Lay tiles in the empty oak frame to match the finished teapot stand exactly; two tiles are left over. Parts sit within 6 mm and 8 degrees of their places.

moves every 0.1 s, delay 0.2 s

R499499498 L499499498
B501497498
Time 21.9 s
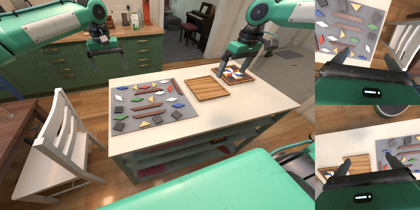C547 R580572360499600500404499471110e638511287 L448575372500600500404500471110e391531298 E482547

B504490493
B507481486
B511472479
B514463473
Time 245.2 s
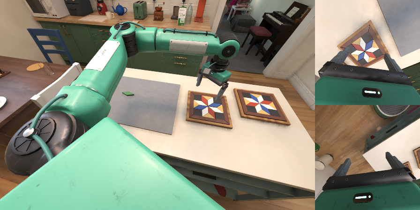C549 R653571239499600501421499562110e627510149 L562601355500600500447500585109e469546369 E538549

hold
hold
hold
hold
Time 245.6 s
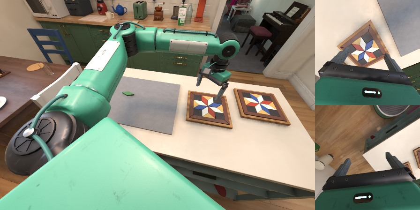C549 R653571239499600501421499562110e627510149 L562601355500600500447500585109e469546369 E538549

done
